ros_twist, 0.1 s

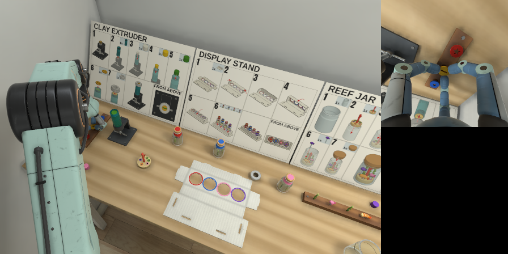R 420 388 25, -1 0 -100, -1 100 0, 18, tips 0 -18 132, 14 8 132, -14 8 132. Base. Camera 42 -145 755, 57 22 -79, 40 -92 4

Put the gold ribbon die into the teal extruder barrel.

twist: {linear: {x: -0.006, y: -0.033, z: 0.234}, angular: {x: 0.00, y: 0.00, z: -0.66}}
gripper: {position: 0.003}
thumb: {thumb_x: 0.000, thumb_y: 0.000, thumb_z: 0.000}
index: {index_x: 0.000, index_y: 0.000, index_z: 0.000}
middle: {middle_x: 0.000, middle_y: 0.000, middle_z: 0.000}
cmd_vel: {linear: {x: 0.000, y: 0.000}, angular: {z: 0.00}}
